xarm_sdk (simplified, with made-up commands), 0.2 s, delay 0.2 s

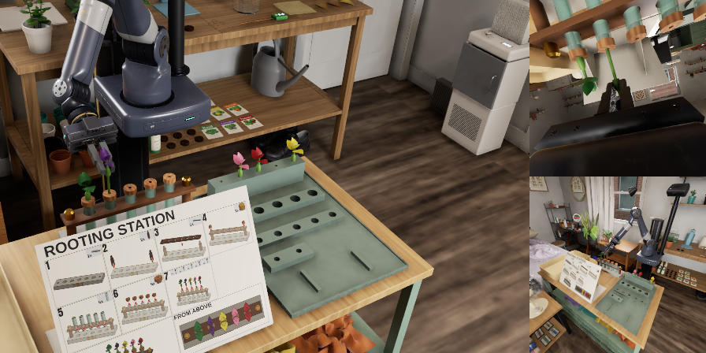R 532 -297 197, 93 2 -37, -2 100 1, 11. Base. Camera 1667 -667 1019, -67 47 -58, 52 85 8
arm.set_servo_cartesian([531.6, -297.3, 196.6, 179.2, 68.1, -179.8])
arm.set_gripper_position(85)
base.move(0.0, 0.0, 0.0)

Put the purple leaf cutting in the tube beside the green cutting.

arm.set_servo_cartesian([531.5, -296.6, 161.2, 179.0, 68.2, -180.0])
arm.set_gripper_position(0)
